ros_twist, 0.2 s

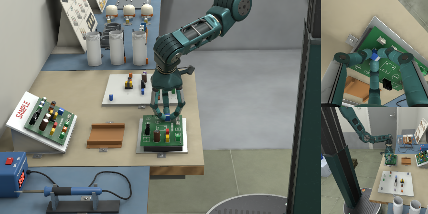R 344 225 32, 0 0 -100, -26 97 0, 14, tips 0 -14 152, 14 8 153, -13 8 152. Base. Camera 115 1655 749, 15 -89 -43, -99 -16 -2

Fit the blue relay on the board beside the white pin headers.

twist: {linear: {x: 0.000, y: 0.000, z: 0.000}, angular: {x: 0.00, y: 0.00, z: 0.00}}
gripper: {position: 0.000}
thumb: {thumb_x: 0.000, thumb_y: 0.000, thumb_z: 0.000}
index: {index_x: 0.000, index_y: 0.000, index_z: 0.000}
middle: {middle_x: -0.002, middle_y: 0.005, middle_z: 0.002}
cmd_vel: {linear: {x: 0.000, y: 0.000}, angular: {z: 0.00}}
